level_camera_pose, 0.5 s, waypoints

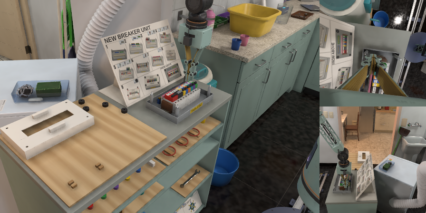R 171 597 1160, 0 100 0, 75 0 -66, 0. Base. Camera 1511, 3 55 83, 100 -6 0
R543649540500600500575500434000 B500500500

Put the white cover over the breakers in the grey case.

R538639536500600500584500445040
